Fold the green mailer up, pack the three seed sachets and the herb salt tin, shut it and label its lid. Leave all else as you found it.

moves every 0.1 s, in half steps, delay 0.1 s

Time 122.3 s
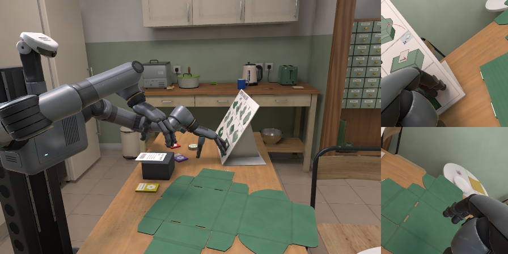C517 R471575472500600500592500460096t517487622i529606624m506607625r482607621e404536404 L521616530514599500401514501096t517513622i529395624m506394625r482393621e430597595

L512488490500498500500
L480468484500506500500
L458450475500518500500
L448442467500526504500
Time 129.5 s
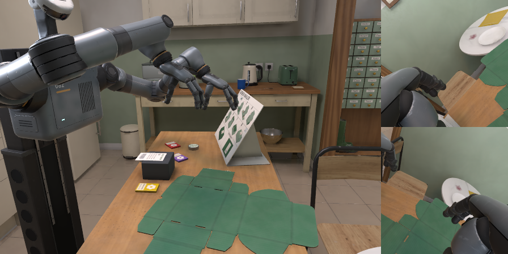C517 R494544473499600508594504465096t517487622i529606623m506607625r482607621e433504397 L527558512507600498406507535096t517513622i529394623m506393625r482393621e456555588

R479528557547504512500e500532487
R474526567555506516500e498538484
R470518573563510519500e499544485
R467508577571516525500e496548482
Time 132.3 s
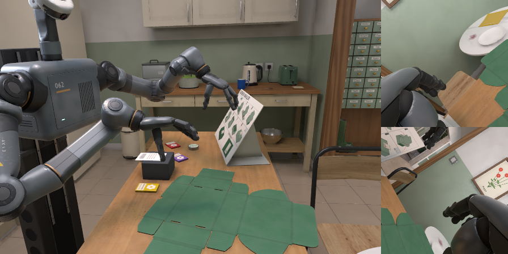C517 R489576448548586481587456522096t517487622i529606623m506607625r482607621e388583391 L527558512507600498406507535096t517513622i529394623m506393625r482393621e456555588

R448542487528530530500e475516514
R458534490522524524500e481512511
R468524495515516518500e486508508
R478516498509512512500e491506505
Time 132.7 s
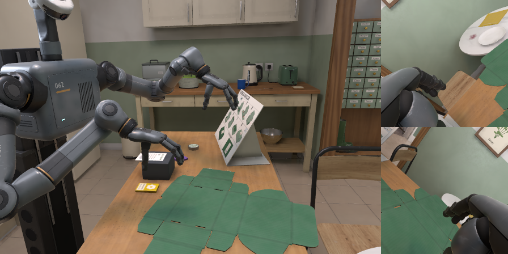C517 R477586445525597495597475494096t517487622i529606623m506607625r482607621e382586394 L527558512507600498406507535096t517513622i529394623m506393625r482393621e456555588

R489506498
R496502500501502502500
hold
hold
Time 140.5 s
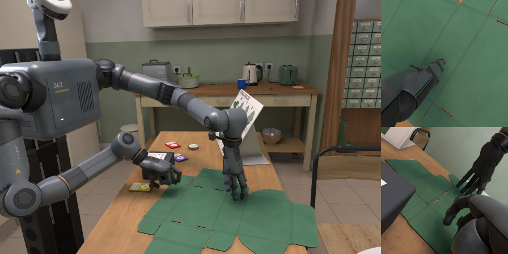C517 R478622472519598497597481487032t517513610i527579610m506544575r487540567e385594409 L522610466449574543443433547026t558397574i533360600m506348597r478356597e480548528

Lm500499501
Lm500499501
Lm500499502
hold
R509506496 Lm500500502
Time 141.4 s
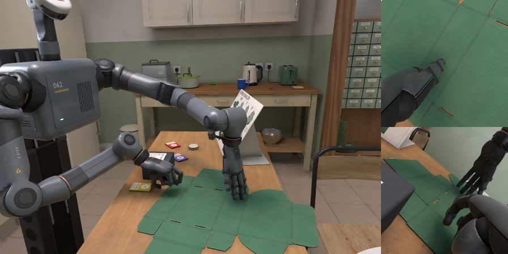C517 R478623471519598497597480487031t517514609i527579610m506544575r487540567e386594409 L522610466449574543442433547027t558397574i533360600m506347601r478356597e480548528

Lm500500501
hold
R507506497 L496532506m500499499
R508510499 Lm500501500
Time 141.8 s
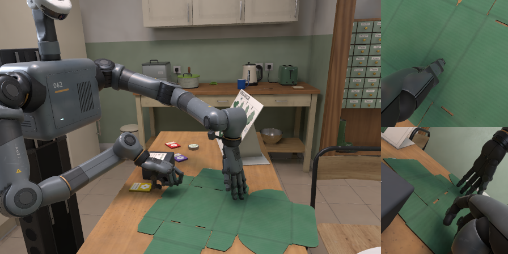C517 R479623471519598497597480487031t517514609i527579610m506544575r487540567e386594409 L521610466449574544443433547027t558397574i533360600m506346601r478356597e480547528

R507514497 Lm500501501
R507516497 Lm500501500
R507516497 Lm500501501
R507516497 Lm500501501
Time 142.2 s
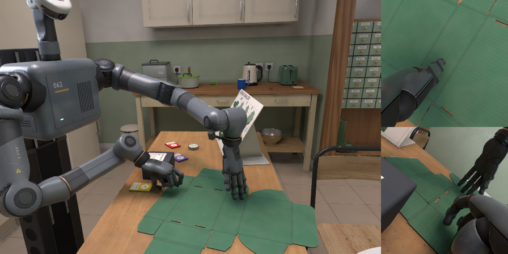C517 R479624471519598497597480487031t517514609i527579610m506544575r487540567e386594409 L522610466449574544443433547027t558397574i533360600m506346601r478356597e480547528

R507514497
R507514497 Lm500501502
Lm500502502
hold
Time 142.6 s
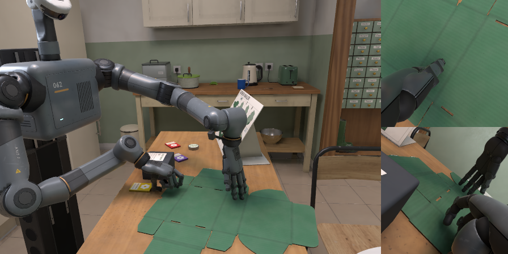C517 R479625471519598497597480487031t517514609i527579610m506544575r487540567e385594409 L521610466449574544443433547027t558397574i533360600m506346600r478356597e480547528

Rt500499501 Lm500503502
R511512496
R517510494 Lm500503503
R522508490 Lm500501502
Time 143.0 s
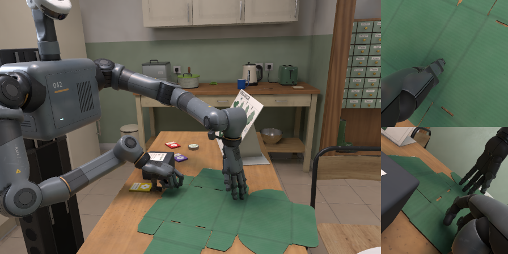C517 R479625472519598497597481487031t517514609i527579610m506544575r487540567e386594410 L522610466449574544443433547027t558397574i533360600m506347600r478356597e480547528

R524508489 Lm500500501
R524508491 Lm500501502
R524510491 Li500497496m500502503
R524508491
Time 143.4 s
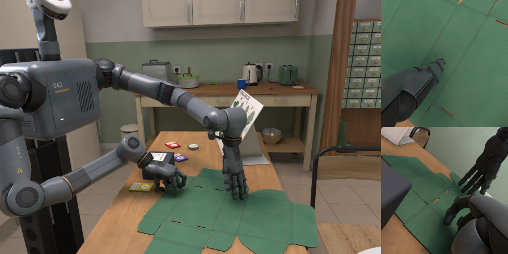C517 R482625470519598497597481487032t517513609i527579610m506544575r487540567e387594410 L521610466449574544443433547027t558397574i533360600m506346600r478356597e480547528

R522504490501502502500 Lm500504504
R518496491502502506500t500502500e511494496 Lm500506507
R514486493503500507500t499503499
R516474492504500511500t499504499 Lm500506508
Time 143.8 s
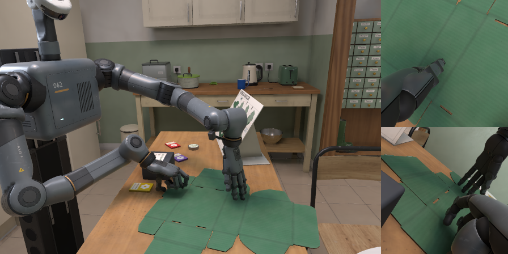C517 R483625470517599498598483486034t518511611i527579610m506544575r487540567e389593410 L522610466449574544443433547028t558397574i533360600m506344598r478356597e480547528

R520464490506500517500t499505498 Lm500507508
R524454491508500521500 Lm500506507
R530448489508500522500t499506497
R534446487507500525500
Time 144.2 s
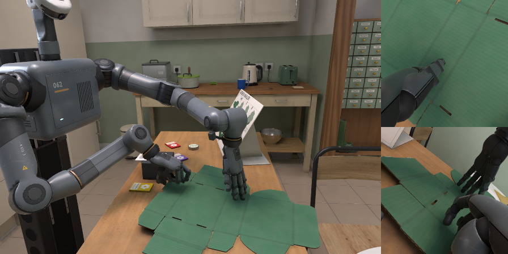C517 R484617469506600502599495485034t518511611i527579610m506544575r487540567e394592411 L522610466449574544443433547028t558397574i533360600m506344598r478356597e480547528

R537446486508498527500t498507497
R539450485510498526500t498506497e563474513 Lm500509510
R542452482510500526500e567464503 Lm500510511
R535472485506500517500t498506497e546470498 Lm500511512
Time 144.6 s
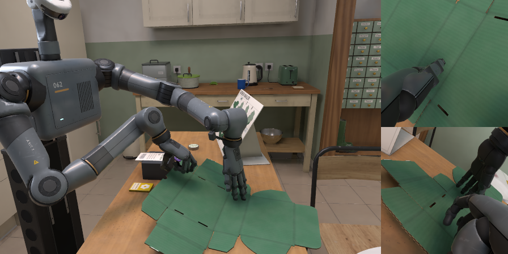C517 R488605468487599509598514486033t518512610i527579610m506544574r487540567e405588414 L522610466449574544443433547029t558397574i533360600m506342596r478356597e480547527

R511514494499500496500t498507497e496498489 Lm500512513
R488554502492500478500 Lm500513513
R481570505489500472500 Lm500513514
R484570504489500472500t499507497 Lm500516517
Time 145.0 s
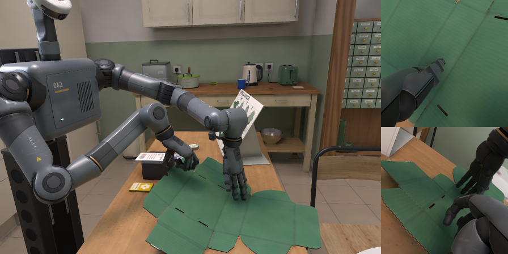C517 R488605468488599509598513486032t517513609i527579610m506544574r487540567e406587412 L522610466449574544443433547029t558397574i533360600m506343595r478356597e480547527

R488566502490500474500
R488556502491500476500 Lm500517518
R483538500495500481500 Lm500517518
R476526492495500481500 Lm500516516
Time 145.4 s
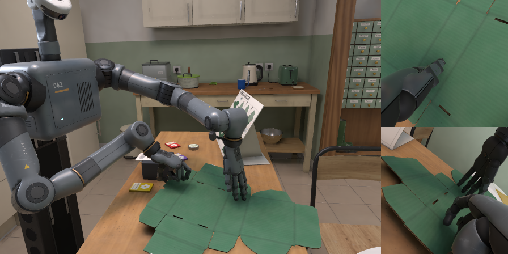C517 R484617470507600501599493486030t517515608i527579610m506544574r487540567e394591409 L522610465449574544442433547028t558397574i533360600m506344597r478356597e480547527

R466520478493500475500t499501499 Lm500517517
R463516463494500472500t501496502e434492454 Lm500517516
R466514442496500482500t501495502e434482444 Li500500499m500518516
R470510426498498490500t501495502e437472440 Lm500518517
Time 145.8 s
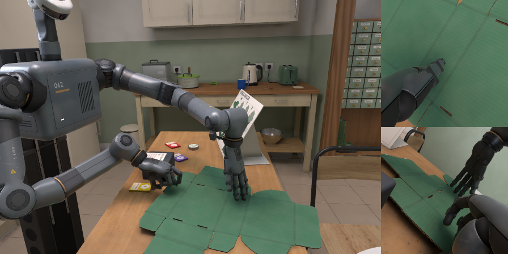C517 R477621465525597497596475486027t516518607i527579610m506544574r487540567e382592403 L523610465450575543442433547028t558397574i533360600m506345599r478356597e480547528

R474506420e437466440 Li500500499m500519517
R478506431499500496500e448468453 Li501496495
R490504463 Lm500519517
Lm500519518
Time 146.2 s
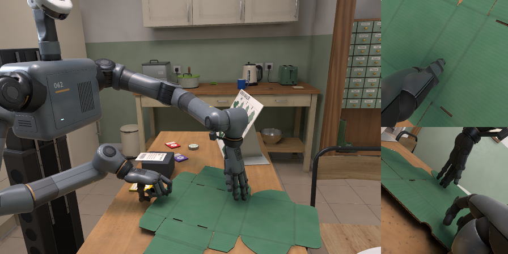C517 R471622450531595496594469487031t517514609i527579610m506544574r487540567e369585391 L523610465450575543442434547026t558397574i533362603m506346600r478356597e480547528

hold
Lm500520518
hold
hold
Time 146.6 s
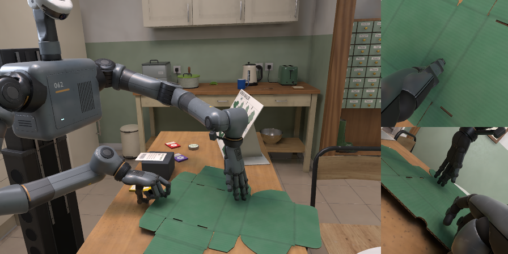C517 R470622449531595495594469487031t517514609i527579610m506544574r487540567e368585390 L523610465450575543442434547027t558397574i533360601m506346600r478356597e480547528

R502502499
Lm500521518
hold
hold
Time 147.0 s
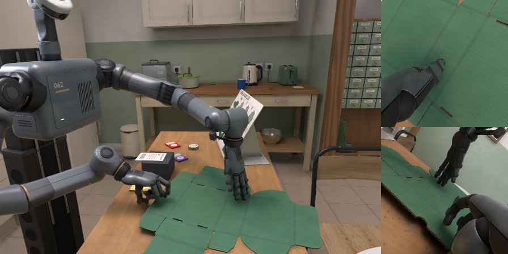C517 R470622449531595495594469487031t517514609i527579610m506544574r487540567e368585390 L523610465450575543442434547027t558397574i533360601m506346600r478356597e480547528

R517510494 Lm500521518
R528514489501502502500 Lm500521518
R534512487
R534506487500498500500 Lm500522518
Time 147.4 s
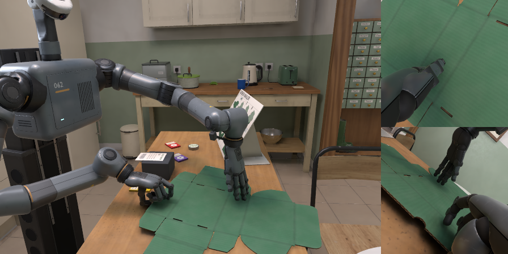C517 R473623447530595495594469486031t517514609i527579610m506544574r487540567e370585390 L523610465450575543442434547027t558397574i533360601m506347601r478356597e480547528

R534502489
R534496489501498502500 Lm500522519
R531474491503496507500e533486485
R529450491502496512500e543476477
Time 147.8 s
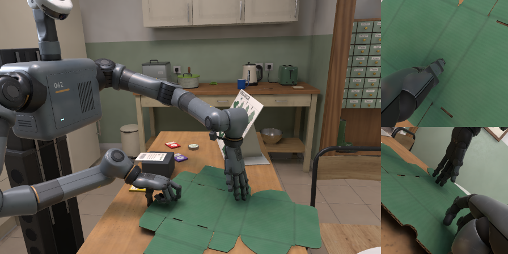C517 R480623445529595496595470488032t517513609i527579610m506544574r487540567e374585390 L523610465450575543442434547027t558397574i533360601m506347601r478356597e480547528

R530428489501498515500
R539416485501498515500
R549412482502500516500t499502500 Lm500524520
R557418481502500516500t499503500
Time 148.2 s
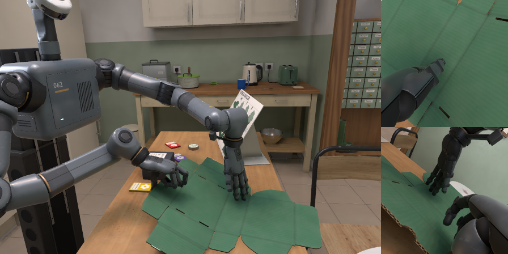C517 R485606443520598498597480489033t518512609i527579610m506544574r487540567e384579386 L523610465450575543442434547027t558397574i533360601m506346600r478356597e480547527

R566424477501500515500e579460494
R571430473501500515500 Lm500524520
R579438470500500517500
R582448469502500516500t500502499 Lm500524520
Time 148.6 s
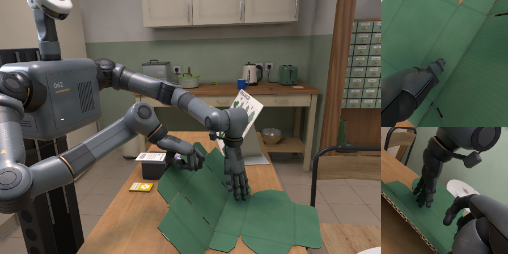C517 R498590438509600499599491489031t517513609i527579610m506544574r487540567e400572385 L523610465450575543442434547027t558397574i533360601m506347601r478356597e480547528

R584456468501500515500
R584466468500500513500
R582476469502500512500
R569484474502500510500 Lm500524520
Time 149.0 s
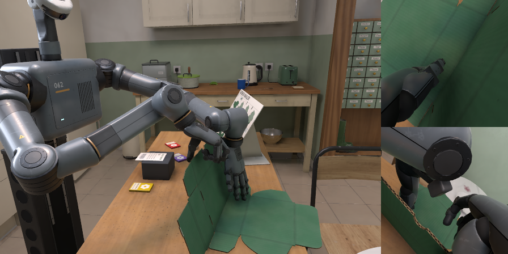C517 R514581432498600500599502489030t517514609i527579610m506544574r487540567e416563389 L523610465450575543442434548027t558397574i533360601m506347601r478356597e480547528

R510500498500500500500
R445518523498500490500 Lm500524520
R413534530499500485500e428546467
R411544531498500484500t499500500
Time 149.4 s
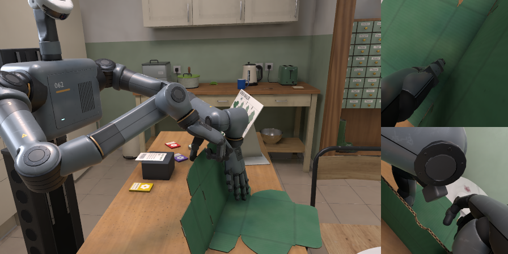C517 R512581433500600500599500489030t517515609i527579610m506544574r487540567e417562390 L523610465450575543442434548027t558397574i533360601m506347602r478356597e480547528

R416556532499500485500
R424564531499500485500t500499500
R431572528499500485500
R439580525500500487500
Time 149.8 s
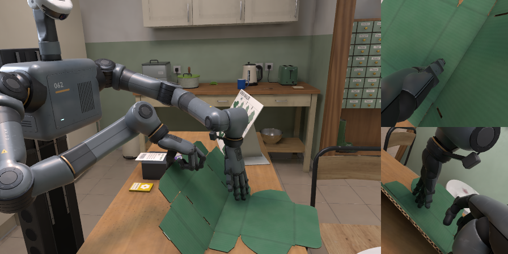C517 R495593439512599499599487489031t517514609i527579610m506544574r487540567e400572385 L523610465450575543442434548026t558397574i533360600m506348602r478356597e480547528

R452576520498500490500
R463566514498500490500t500499501e448520503 Lm500523518
R464552513499500492500
R461534517500500496500
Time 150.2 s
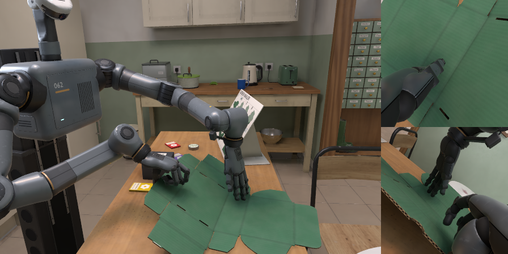C517 R484608443521598497597479489031t517513609i527579610m506544574r487540567e386579386 L523610465450575543442434548026t558397574i533360600m506348602r478356597e480547528

R453516518
R451502518499500498500
R468500512 Lm500522517
R491502505 Lm500521517
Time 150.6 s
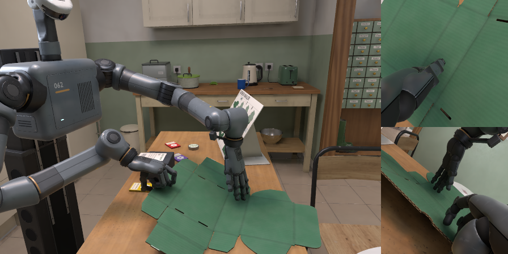C517 R474610447524597497596476489032t517513610i527579610m506544574r487540567e377581386 L523610465450575543442434548026t558397574i533360600m506348603r478356597e480547528

hold
hold
R497480486 L483498530
R488458474e488474474 L484464542e507478508
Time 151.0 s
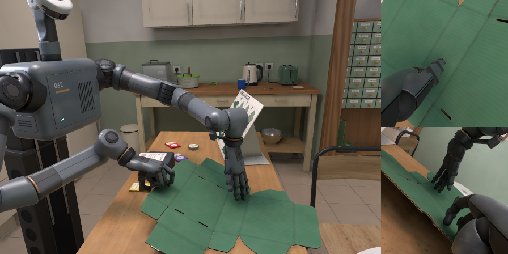C517 R473610447524597497597476489032t517513610i527579610m506544574r487540567e376581386 L523610465450575543442434548026t558397574i533360600m506349603r478356597e480547528

R484450470 L492436541m500516512e510466515
R483452472 L497420531m500491494
R487470482 L496446518m500484488
R493490494 Lm500483487
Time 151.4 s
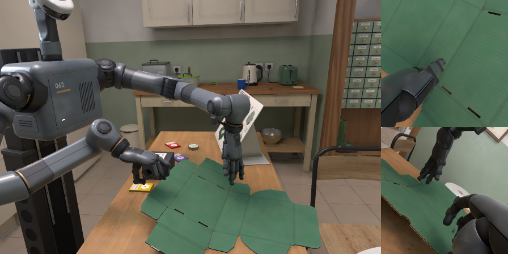C517 R470599441524597497597476489032t517513610i527579610m506544574r487540567e373576381 L521597473444568547448427544018t558397574i533360600m506364617r478356597e482542534

Lm500490491
Lt499500500m500493492
hold
hold
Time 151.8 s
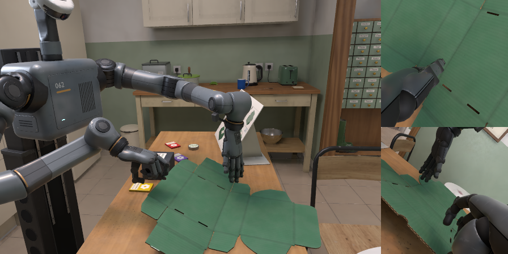C517 R470599441523597497597477489032t517513610i527579610m506544574r487540567e373575380 L521596474443567548449426543025t558397574i533360600m506349604r478356597e482541534

R498498501 Lt501500500
R496498501 L498500501
R496498501
hold
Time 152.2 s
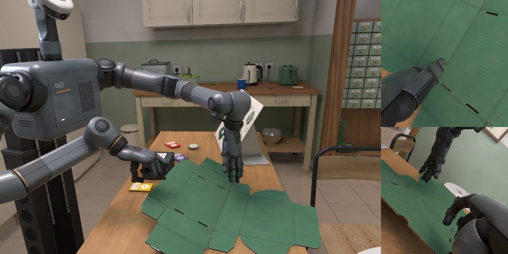C517 R469599441523597497597477489032t517513610i527579610m506544574r487540567e373575380 L521596474443567548449426543027t559397574i533360600m506347601r478356597e482541534

hold
hold
Lt507504501i500501500m500501501
Lt520524514i499510509m500510509r500504504
Lt518553533i498518515m500522516r501512511
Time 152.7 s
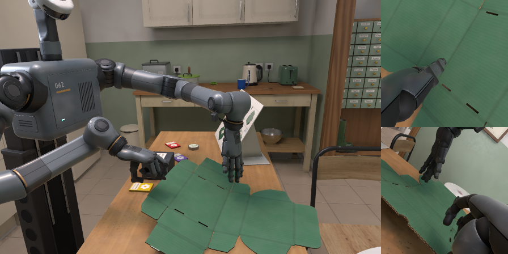C517 R469599441523597497597477489032t517513610i527579610m506544574r487540567e372575380 L521596474443567548449426543027t562399574i533362602m506348602r478356597e482541534

Lt493580546i497525518m500535520r503524519
Lt449592538m500533514r503530519
Lt441569520i498515507m500524508
Lt459540503i499507503m500512503r502515506
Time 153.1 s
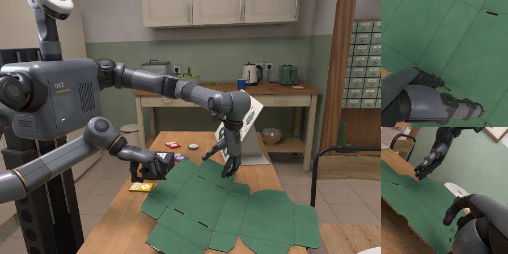C517 R469599441523597497597477489032t517513610i527579610m506544574r487540567e373575380 L521596474443567548449426543082t550486624i530389621m506385623r481383618e482541534

Lt485518496m500505501
Lt492507497
Ri500501502m500500501 Lt494503499
Rt500497506i500507509m500501512r500499505
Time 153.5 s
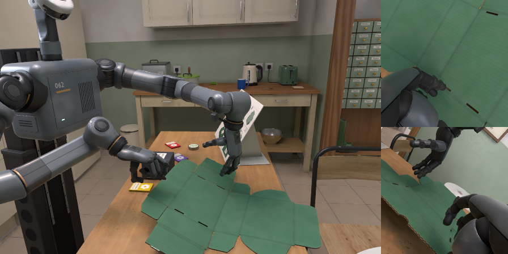C517 R469599441523597497597477489032t517513610i527579610m506544574r487540567e373575380 L521596474443567548449426543096t520512622i529394624m506393625r482392621e482541534

Rt500488513i501517514m500510532r500502524
Rt500478512i502522511m500538546r499528549
Rt500479506i502518504m500560537r496555549
Ri501507501m500553519r495564529
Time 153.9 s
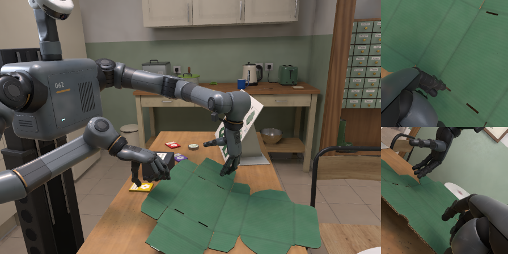C517 R469599441523597497597477489068t517497623i528600624m506563615r487550605e372575380 L521596474443567548449426543096t517513622i529394624m506393625r482392621e482541534

Ri500504499m500527502r497539507
Rt500497499m500511499r498517498
Rt500498500r499508499
hold
